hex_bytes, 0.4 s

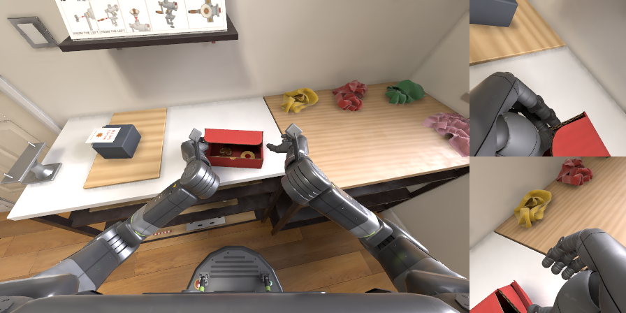R 139 397 354, -44 57 69, 84 1 54, 48, tips 15 16 125, 21 79 125, 4 79 126, -12 78 122, -28 80 109. L -106 430 388, 37 42 83, 93 -18 -33, 0, tips 13 -40 124, 21 -51 126, 3 -54 126, -11 -43 119, -27 -49 109. Base. Camera 537, 0 80 60, 100 0 0

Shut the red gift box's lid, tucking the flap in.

94681E7629DA5B56007A4800800800800800800800800800800800800800810801800800800800800800FFF80080080080080080080380C7F18008008007F18087FD800800800
